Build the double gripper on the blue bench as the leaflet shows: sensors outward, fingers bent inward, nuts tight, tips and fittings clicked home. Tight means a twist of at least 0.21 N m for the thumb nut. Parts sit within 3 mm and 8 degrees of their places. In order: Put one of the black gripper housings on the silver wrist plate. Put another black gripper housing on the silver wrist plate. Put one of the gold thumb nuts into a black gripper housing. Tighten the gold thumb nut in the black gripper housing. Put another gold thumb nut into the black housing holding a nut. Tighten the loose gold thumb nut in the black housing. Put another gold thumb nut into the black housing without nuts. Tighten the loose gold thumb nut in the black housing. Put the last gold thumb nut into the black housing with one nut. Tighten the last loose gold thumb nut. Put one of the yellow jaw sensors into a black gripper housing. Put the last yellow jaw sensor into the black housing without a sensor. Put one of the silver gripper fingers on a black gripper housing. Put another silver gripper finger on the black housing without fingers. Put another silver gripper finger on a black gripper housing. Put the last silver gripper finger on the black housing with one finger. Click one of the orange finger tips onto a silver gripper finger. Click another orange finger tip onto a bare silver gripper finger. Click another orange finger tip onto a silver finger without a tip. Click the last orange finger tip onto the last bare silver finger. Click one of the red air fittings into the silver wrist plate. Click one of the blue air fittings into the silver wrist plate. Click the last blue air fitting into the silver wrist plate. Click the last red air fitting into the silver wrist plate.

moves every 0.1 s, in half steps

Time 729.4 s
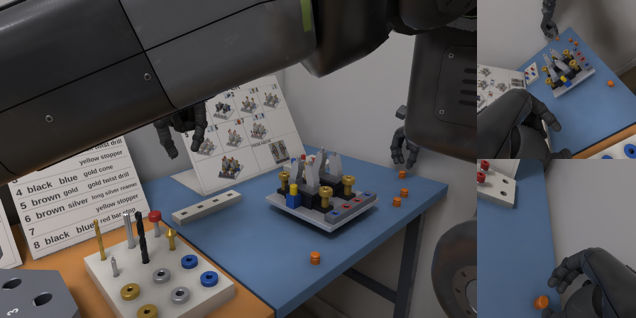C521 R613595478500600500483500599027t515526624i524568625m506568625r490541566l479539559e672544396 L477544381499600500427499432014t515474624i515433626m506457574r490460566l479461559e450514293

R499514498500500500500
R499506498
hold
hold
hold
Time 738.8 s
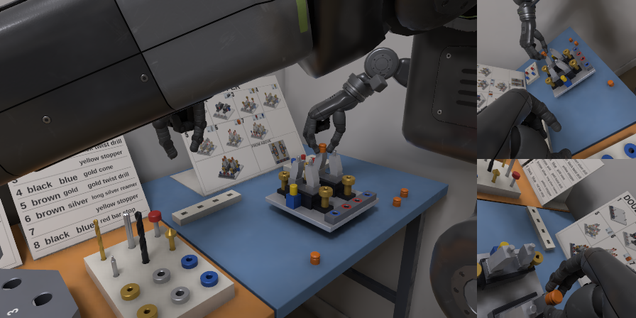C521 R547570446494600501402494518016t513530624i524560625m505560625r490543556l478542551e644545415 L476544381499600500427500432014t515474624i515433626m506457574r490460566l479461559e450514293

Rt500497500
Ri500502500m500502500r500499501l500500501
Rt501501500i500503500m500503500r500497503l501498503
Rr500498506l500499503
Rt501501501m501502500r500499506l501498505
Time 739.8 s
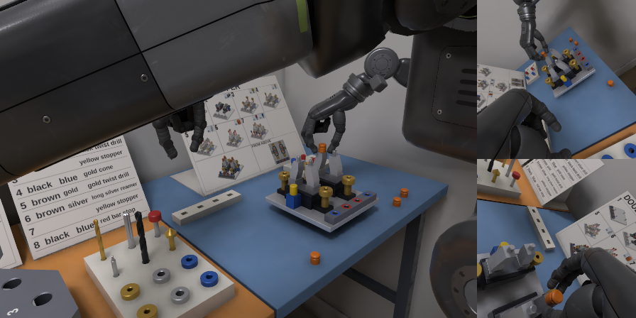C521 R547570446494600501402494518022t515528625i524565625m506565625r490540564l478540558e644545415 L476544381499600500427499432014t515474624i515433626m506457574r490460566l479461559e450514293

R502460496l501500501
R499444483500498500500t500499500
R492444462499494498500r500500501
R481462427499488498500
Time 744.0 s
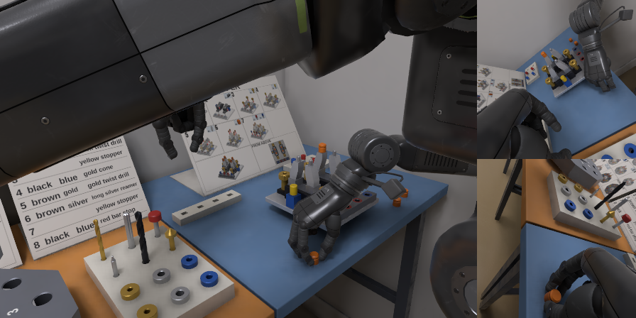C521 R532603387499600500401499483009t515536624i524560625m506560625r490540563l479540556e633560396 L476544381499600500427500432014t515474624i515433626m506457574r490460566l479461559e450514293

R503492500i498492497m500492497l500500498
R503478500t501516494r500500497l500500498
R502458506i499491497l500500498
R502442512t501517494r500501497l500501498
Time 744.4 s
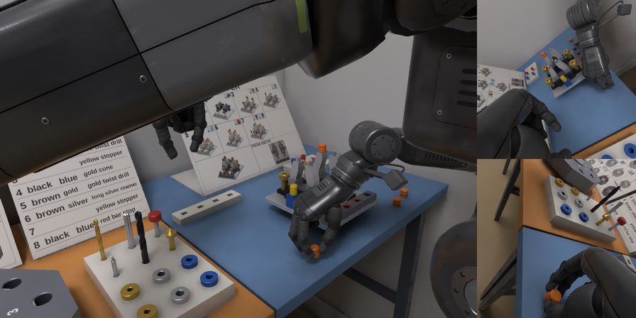C521 R532598387499600500401499484009t515536624i524560625m507560625r490540560l479540554e633560397 L476544381499600500427500432014t515474624i515433626m506457574r490460566l479461559e450514293

R505428525i498491497m499491496r500501497l500501498
R506414545t502518494l500501498
R509406568r500501498l500501498
R511404582t502519492i498490496m500490495
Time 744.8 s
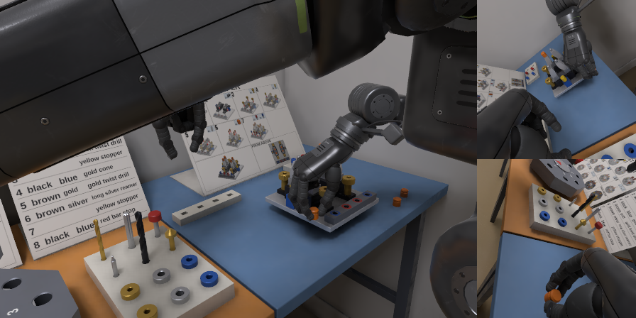C521 R533581397499600500401499483009t515536624i524560625m506560625r490541557l478542551e632555405 L476544381499600500427500432014t515474624i515433626m506457574r490460566l479461559e450514293

R513412591499498498500t502520492i498489496r500501499
R514416598r500502499
R514428598
R513440591
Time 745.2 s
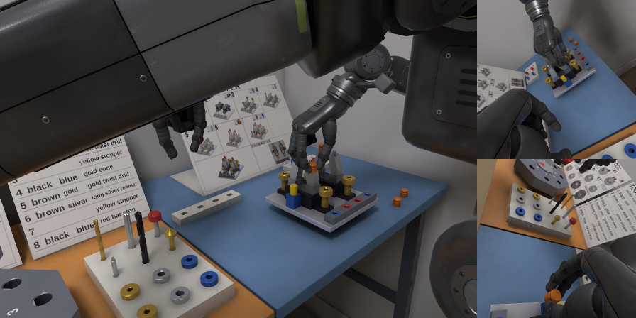C521 R536566415500600500402500483009t515536624i524560625m506560625r490543556l478542551e632546417 L476544381499600500427500432014t515474624i515433626m506457574r490460566l479461559e450514293

R513458578
R509478558
R505496535
R504510515
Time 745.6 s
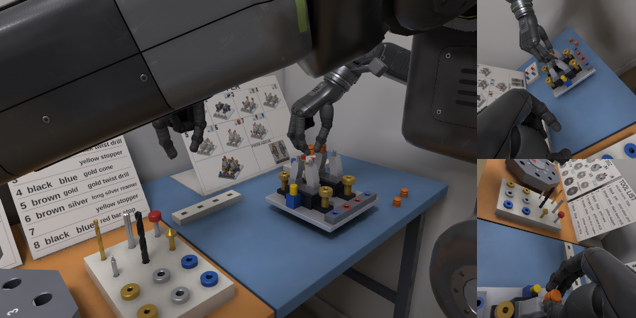C521 R537563426500600499402500483009t515536624i524560625m506560625r490543556l478542551e632541421 L476544381499600500427500432014t515474624i515433626m506457574r490460566l479461559e450514293

R504514505
hold
hold
hold
R503500497501500502500
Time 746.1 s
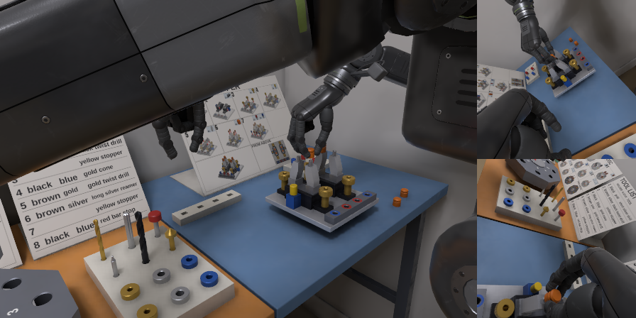C521 R537564426500600500402500483009t515536624i524560625m506560625r490543556l478542551e632542421 L476544381499600500427500432014t515474624i515433626m506457574r490460566l479461559e450514293

R506502498499500506500
R507504496498500510500
R509506498498500510500
R506508498
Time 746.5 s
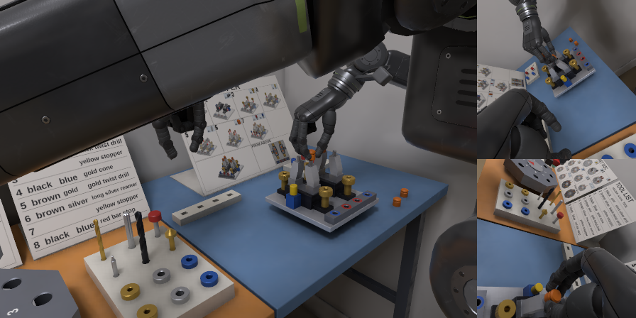C521 R537565426495600499402495483009t515536624i524560625m506560625r490543556l478542551e635543419 L476544381500600500427500432014t515474624i515433626m506457574r490460566l479461559e450514293

R502510499
R502512499
R502512499
R503514500
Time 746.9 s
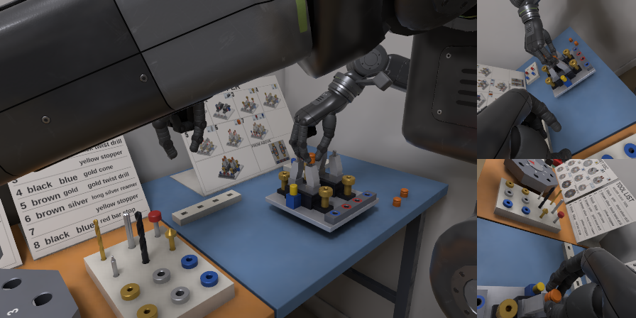C521 R537567426494600499402494483009t515536624i524559625m506560625r490543556l478542551e636544418 L476544381499600500427500432014t515474624i515433626m506457574r490460566l479461559e450514293

R503516500
R502518499
R503520497
R504522499
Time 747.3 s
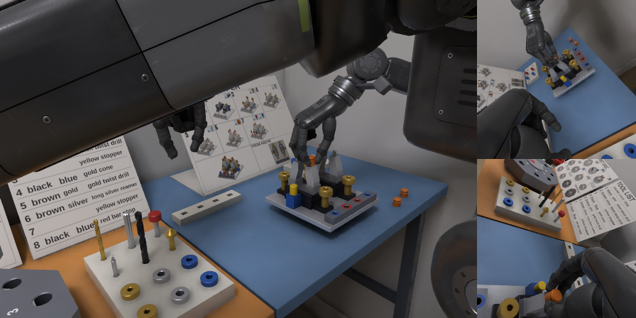C521 R537569426494600499402494483009t515536624i524559625m506560624r490543556l478542551e636544418 L476544381499600500427500432014t515474624i515433626m506457574r490460566l479461559e450514293

hold
hold
R504508499
R503504500t501515495i499492497m500492497
R502504499t500505498i499497499m500497499
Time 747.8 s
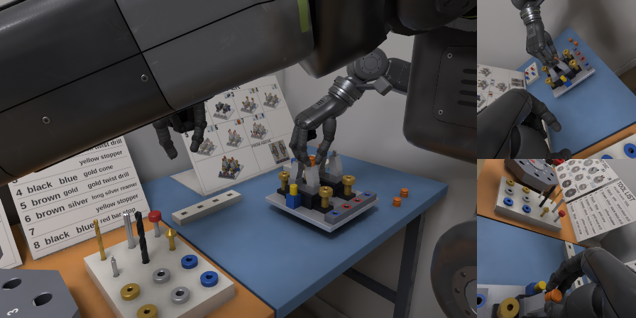C521 R537569426494600499402494483009t515536624i524559625m506560625r490543556l478542551e636544418 L476544381499600500427500432014t515474624i515433626m506457574r490460566l479461559e450514293

Rt500499500i500501500m500501500
Rt500499500
R504504499t500499500i500502500m500502500
Rt500498500i500503500m500502500
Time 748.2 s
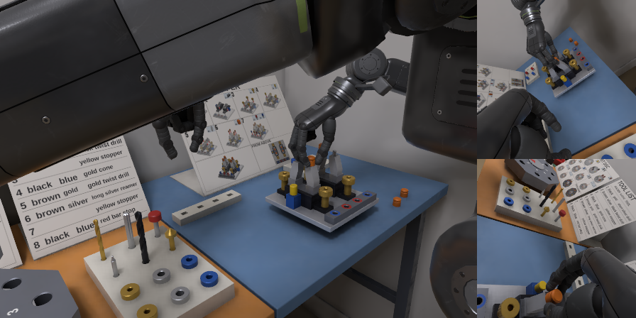C521 R537570426494600499402494483013t515533624i524561625m506562625r490543556l478542551e636544418 L476544381499600500427500432014t515474624i515433626m506457574r490460566l479461559e450514293

Rt500498500i500503500m500503500
Rt500498500
Rm500501500
Rt501498500m500499500r500499501l500500501
Rm500499500r500498504l500498504
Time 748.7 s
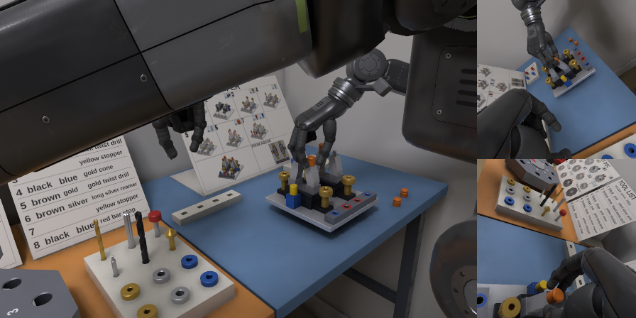C521 R537570425495600499402495483019t515530624i524564625m506564625r490543556l478542551e636544418 L476544381499600500427500432014t515474624i515433626m506457574r490460566l479461559e450514293

Ri500501500m500500501l500499503
Rt500499500r500498506l501498505
Rr500500504l501500503
R503488500t500497500i500503500m500503500r500500504l500500503
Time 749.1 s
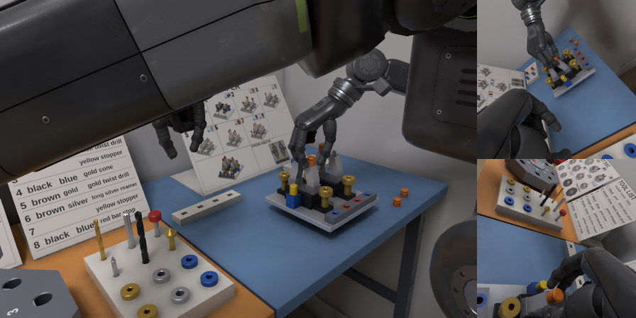C521 R537570426495600499402495483021t515529624i524565625m506565626r490541563l478540557e636544418 L476544381499600500427500432014t515474624i515433626m506457574r490460566l479461559e450514293

R503470500r500500502l500500502
R507450502500504500500r500500502
R517438504500510500500r500500502l501500501
R539444512500524500500l501500501
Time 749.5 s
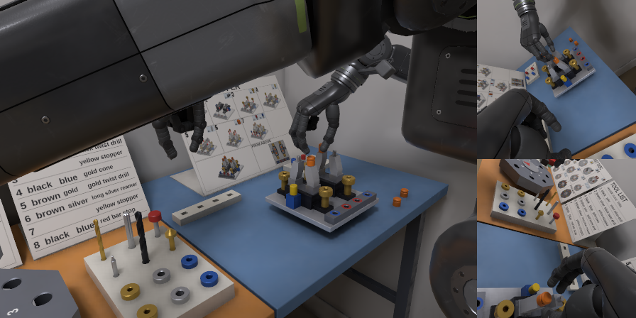C521 R539560426495600499401495487026t515527624i524567625m506567625r490541565l479540559e636542420 L476544381500600500427500432014t515474624i515433626m506457574r490460566l479461559e450514293

R563464523502542499500r500499501e555496491
R587494529500560497500
R602520535500570497500
R609538537499574498500
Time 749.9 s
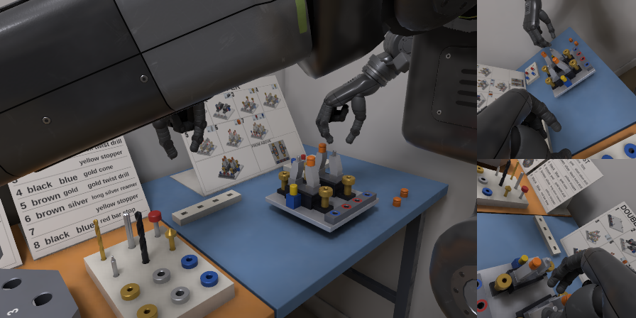C521 R556560432496600501404496527026t515527624i524568625m506567625r490540566l479540559e650542416 L476544381500600500427500432014t515474624i515433626m506457574r490460566l479461559e450514293

R610552539497576497500
R610562539497576497500
R607568538499576496500
R604574538500574497500
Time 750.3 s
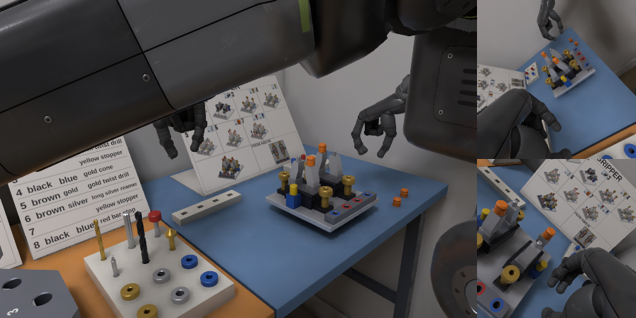C521 R577572440498600501430498571026t515527624i524568625m506567625r490540566l479540559e668542403 L476544381499600500427500432014t515474624i515433626m506457574r490460566l479461559e450514293

R603578537499572498500
R598578536497568497500
R593580534497566497500
R578574529497556497500
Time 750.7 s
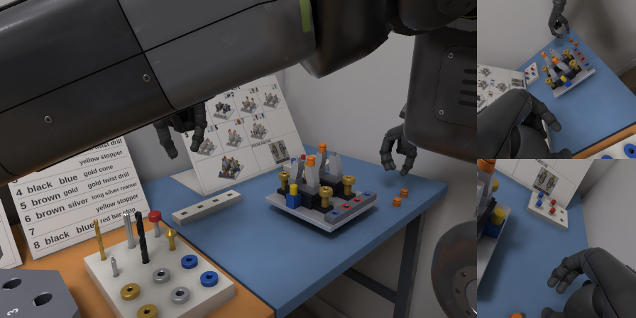C521 R594585446499600500463499593026t515527624i524568625m506567625r490540566l479540559e675545390 L477544381499600500427500432014t515474624i515433626m506457574r490460566l479461559e450514293

R559564521499542498500
R536548515500526497500
R515534506
R504522502
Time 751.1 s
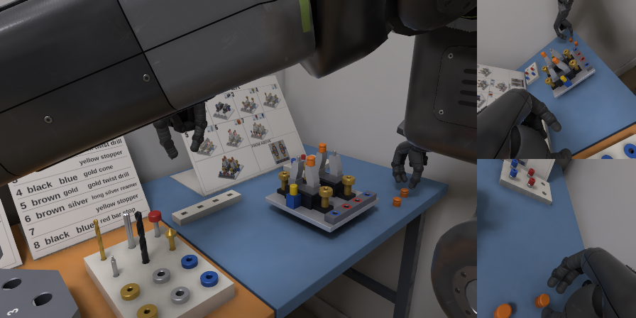C521 R602596449500600500483500599026t515527624i524568625m506567625r490540566l479540559e675548384 L477544381499600500427499432014t515474624i515433626m506457574r490460566l479461559e450514293

R498510501
hold
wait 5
R498500501
hold
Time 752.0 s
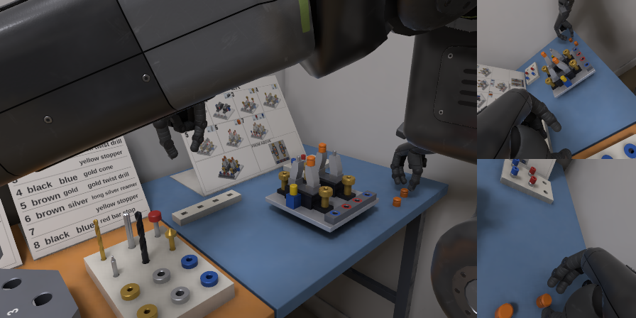C521 R602597449500600500483500599026t515527624i524568625m506567625r490540566l479540559e674548384 L477544381499600500427499432014t515474624i515433626m506457574r490460566l479461559e450514293

hold
hold
R500508500
R502516499500500503500
R502524499
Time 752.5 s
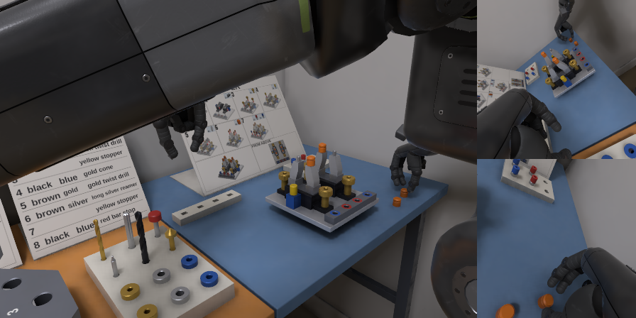C521 R602599449500600500483500599026t515527624i524568625m506567625r490540566l479540559e674549383 L477544381499600500427499432014t515474624i515433626m506457574r490460566l479461559e450514293

R502524499
R500520500
R500514500
hold
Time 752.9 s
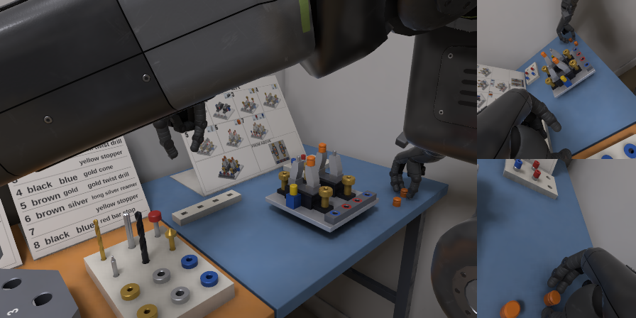C521 R602602449499600500483500599026t515527624i524568625m506567625r490540566l479540559e673550382 L477544381499600500427499432014t515474624i515433626m506457574r490460566l479461559e450514293

hold
hold
Rt500504500i500496500m500495500
hold
Rt500504500i500496500m500494500
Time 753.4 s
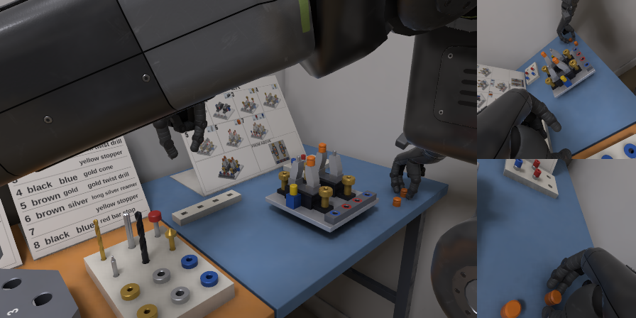C521 R602603449499600500483500599020t515529624i524565625m506564626r490540566l479540559e673550382 L477544381499600500427499432014t515474624i515433626m506457574r490460566l479461559e450514293

Rt500503500i500496500m500494500
Rt500503500i500496500m500494499
Rt500503500i500495500m500494499
Rt500499500i500495500m500500499
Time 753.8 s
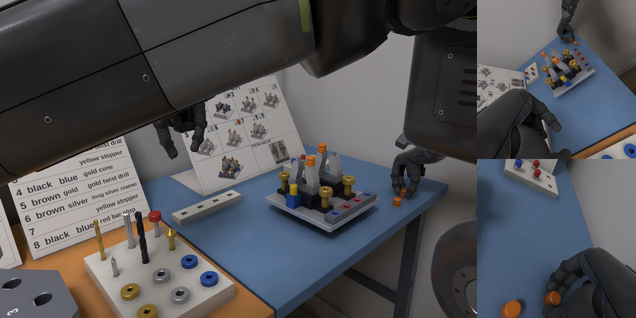C521 R602603449499600500483500599013t515531624i524560625m506559626r490540566l479540559e673550382 L477544381499600500427499432014t515474624i515433626m506457574r490460566l479461559e450514293

Ri500495500
Rt500505499i499499500m500497499
Rt501515496i498496498m499493498r500501498l500500499
Rt501516496r500500497l500500497
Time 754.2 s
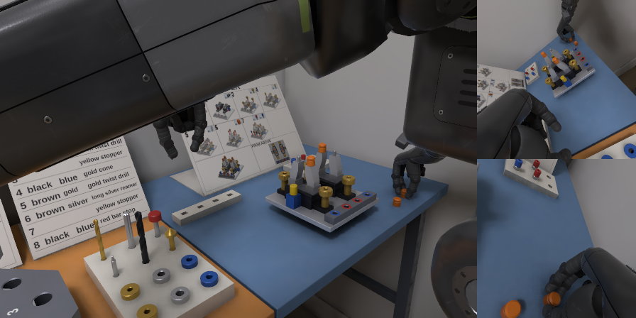C521 R602603449499600500483500599011t515532624i524558626m506558625r490540566l479540559e673550382 L477544381499600500427499432014t515474624i515433626m506457574r490460566l479461559e450514293

R501498502t502517495i499493497m499492497
R501486502i499492497r500500497l501500498
R498468501t501515495m500492496r500500497l501501498
R489446499500494500500l500501498
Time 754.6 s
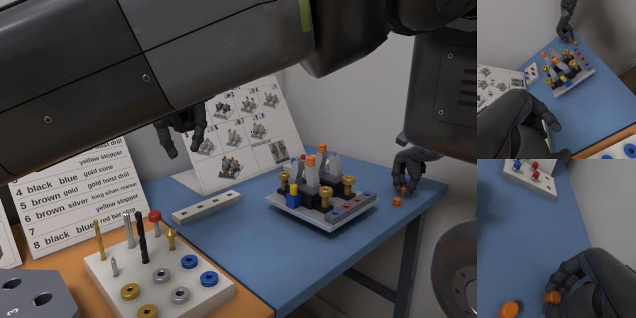C521 R602600449499600500483500599009t516533624i524558625m505557625r491540562l479540556e674549383 L477544381499600500427499432014t515474624i515433626m506457574r490460566l479461559e450514293

R475430495500486500500t500515495r500500497l500500498
R449414488500474500500l500500498
R425404482499464498500r500501497l500500498
R404400478499454498500
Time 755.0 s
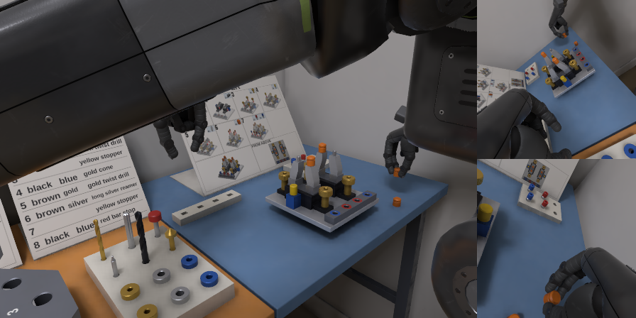C521 R593585447499600500468500595009t516533624i524558625m506557625r491540559l479540553e672547390 L477544381499600500427499432014t515474624i515433626m506457574r490460566l479461559e450514293

R396406478500448500500t500517494i498491497m500491496r499501498l500501498
R390414474498444501500t500519493i498490496m500490495r499501499
R386416472498442501500t500517494i498491497m500491496r499501499
R382422473498440501500t500519493i498490496m500490495r500501499
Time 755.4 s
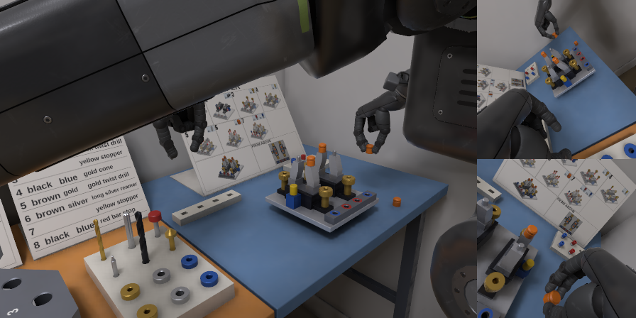C521 R572568442500600500437500577009t516533624i524558625m506557625r490542557l478541551e659547404 L476544381499600500427499432014t515474624i515433626m506457574r490460566l479461559e450514293

R378430472498438501500t501521492m499489495r500502499
R374442470498436501500
R374454470498436501500
R382478471498440501500i497490496m500489494
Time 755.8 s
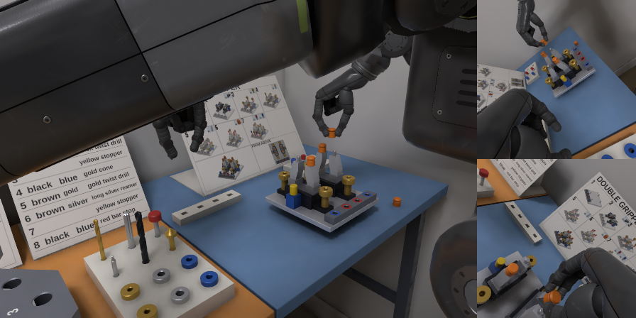C521 R550557437501600499413501549008t516534624i524558625m505557625r490543556l478541551e637544417 L476544381499600500427499432014t515474624i515433626m506457574r490460566l479461559e450514293

R396504475498448501500
R431534482500464503500
R464550491500482503500
R492548496500494503500
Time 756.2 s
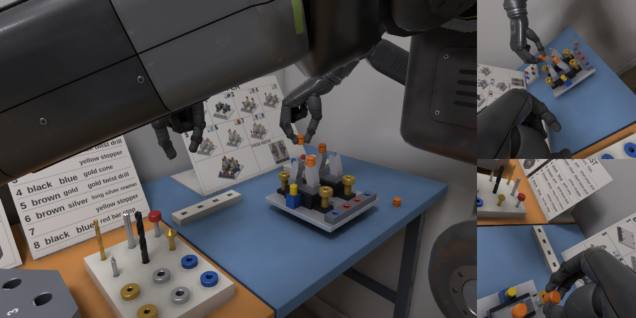C521 R531560433501600499402501518009t516534624i524558625m506557625r490543556l478541551e625544419 L476544381500600500427500432014t515474624i515433626m506457574r490460566l479461559e450514293

R500532497t499517494i498491497m500490496
R504516499t499514495i499492497m500492496
hold
hold
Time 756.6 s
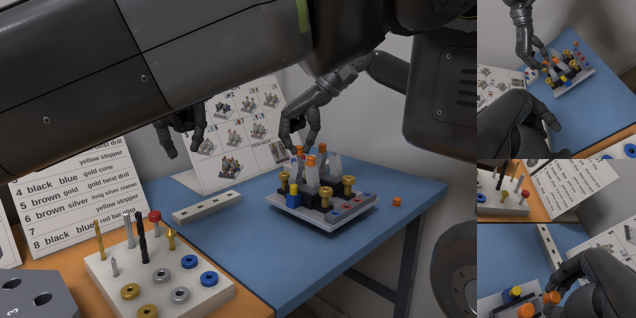C521 R531565432500600499402500518010t515533624i524558625m507557625r490543556l478541551e626545418 L476544381499600500427500432014t515474624i515433626m506457574r490460566l479461559e450514293

Ri498493498
R503498500
hold
hold
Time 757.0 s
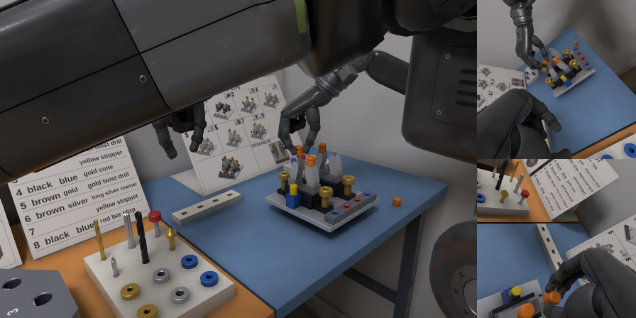C521 R531565432500600499402500518010t515533624i524558625m507557625r490543556l478541551e626545418 L476544381500600500427500432014t515474624i515433626m506457574r490460566l479461559e450514293

R506498501
hold
hold
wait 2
R502498499505500503500
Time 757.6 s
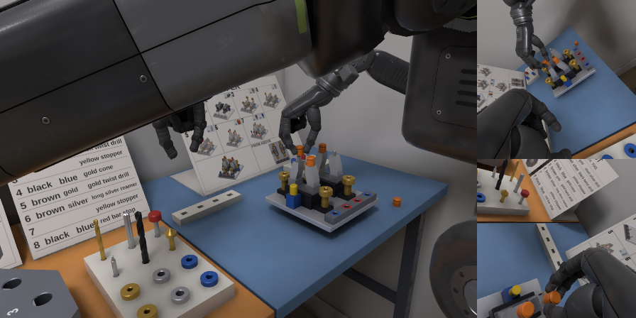C521 R532565432500600499402500518010t515533624i524558625m507557625r490543556l478541551e627545418 L476544381499600500427500432014t515474624i515433626m506457574r490460566l479461559e450514293

R502498499508500506500
R503504497
R502508499503500503500
R502512499
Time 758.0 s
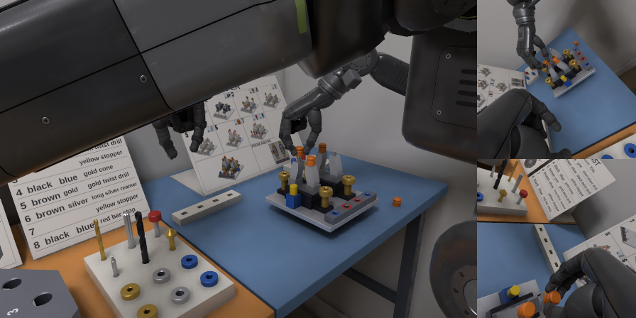C521 R531566432497600503402497518010t515533624i524558625m507557625r490543556l478541551e628547416 L476544381499600500427500432014t515474624i515433626m506457574r490460566l479461559e450514293

R502510499
R503512500
R503514500t501516495m499490495
R503516500t501518494i498492497
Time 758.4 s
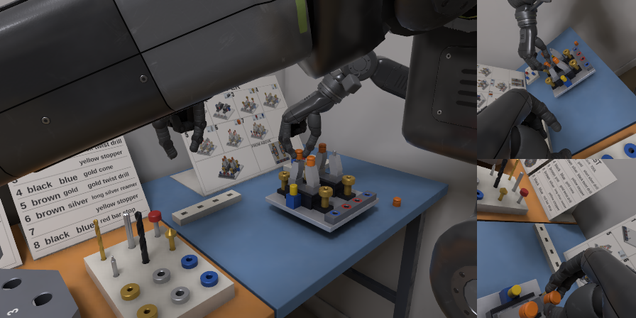C521 R531568432497600503402496518010t515533624i524558625m506557625r490543556l478541551e629547416 L476544381499600500427500432014t515474624i515433626m506457574r490460566l479461559e450514293

R504516499t502520493i498491496m499489494
R504518499t502521492i498490496m499488494
R503522500
Rm500489495
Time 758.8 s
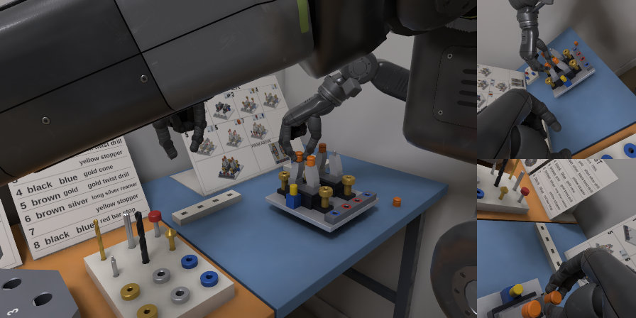C521 R531569432496600503402496518009t515533624i523557625m505556624r490543556l478541551e629548415 L476544381499600500427500432014t515474624i515433626m506457574r490460566l479461559e450514293

hold
hold
R504508499
R504504499t500516495i499493497m500492496
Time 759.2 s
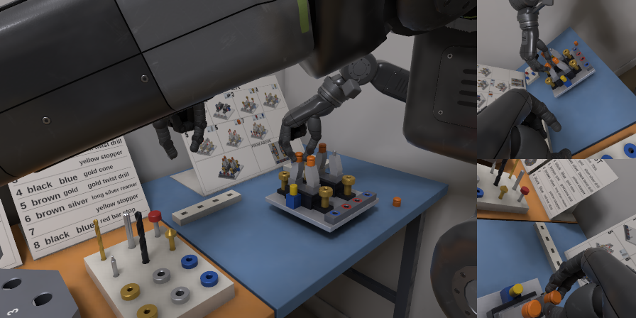C521 R531569432496600503402496518009t515533624i524557625m506556624r490543556l478541551e629548415 L476544381499600500427500432014t515474624i515433626m506457574r490460566l479461559e450514293

Rt500505499i500498499m500497499
R503504500t500499500i499500500m500501500
Rt500499500i499501500
Rt500499500i500502500m500502500
Rt500498500i500502500m500503500
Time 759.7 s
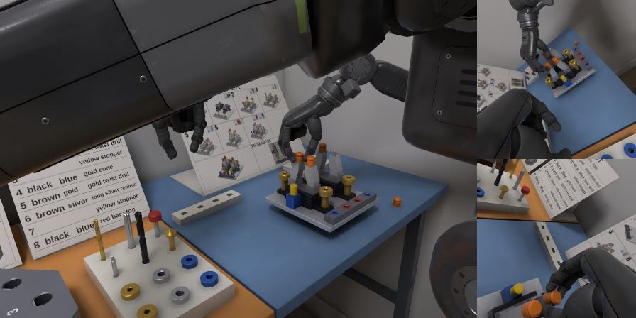C521 R531570432497600503402496518013t515530624i524559625m506558624r490543556l478541551e629548415 L476544381499600500427500432014t515474624i515433626m506457574r490460566l479461559e450514293

R503500500t500497500i500503500m500503500
hold
Rt500499500i500503500m500502500r500499501l500500501
Rt500501500m500503500r500500503l500498502
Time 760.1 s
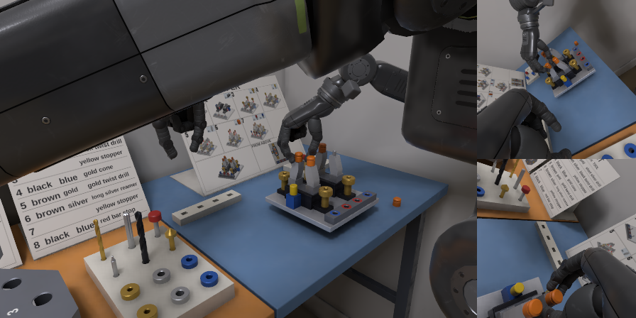C521 R531570432497600503402497518019t515528624i524562625m506561624r490543556l478541551e629548415 L476544381499600500427500432014t515474624i515433626m506457574r490460566l479461559e450514293

Ri500502500r500500504l500498505
Rm500502501r500499503l500499504
Rr500497504
Rr500498504l501500502
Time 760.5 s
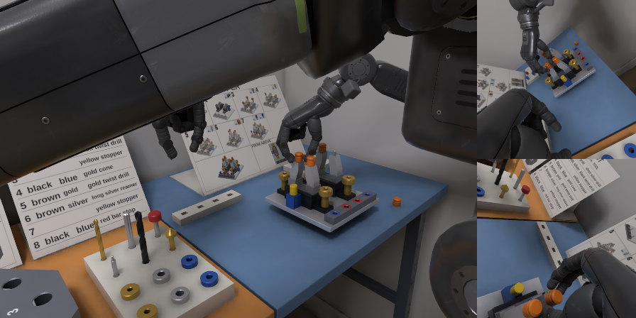C521 R531570432497600503402497518020t515529624i524564625m506564625r490542560l478540555e629548415 L476544381499600500427500432014t515474624i515433626m506457574r490460566l479461559e450514293

R503488500t500497500i500503500m500503500r500499505
R503470500r500500502l501500502
R506446501r500500502l500500502
R510428500500502500500
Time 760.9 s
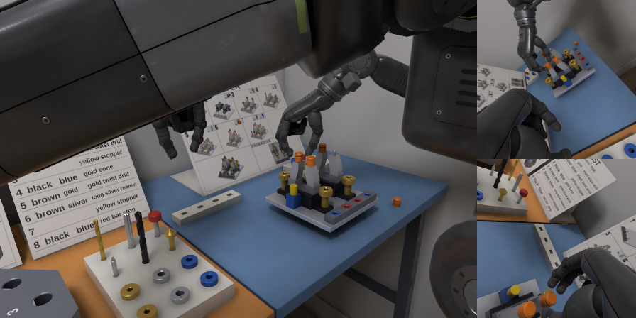C521 R531565433497600503402497518026t515526624i524567625m506567625r490540565l479539558e628546417 L476544381500600500427500432014t515474624i515433626m506457574r490460566l479461559e450514293

R527422501500510500500
R549436503499520498500l500500501
R578466506499530498500
R600502508497540500500
